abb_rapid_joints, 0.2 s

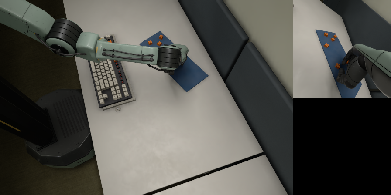R joints 39 46 46 37 -83 -88, 683 -324 830, 7 -6 -100, 70 71 1, 6, tips 22 38 129, 24 74 131, 8 52 89, -13 48 79. Torso joints 632. Camera 370 -762 1620, 16 41 -90, 89 -46 -5
MoveAbsJ [38.7,45.6,45.6,36.9,-83.1,-87.5], vmax, fine, tool0;
g_MoveTo 5.6;
Set_thumb [22.2,38.5,128.8];
Set_index [23.6,74.5,131.1];
Set_middle [7.5,51.9,88.9];
Set_ring [-13.1,48.0,79.3];
Set_torso [632.2];

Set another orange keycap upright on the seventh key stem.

MoveAbsJ [38.9,46.5,43.7,37.5,-83.5,-89.6], vmax, fine, tool0;
g_MoveTo 5.7;
Set_thumb [22.2,38.6,128.8];
Set_index [23.6,74.0,130.9];
Set_middle [7.9,52.2,88.6];
Set_ring [-13.2,48.0,79.4];
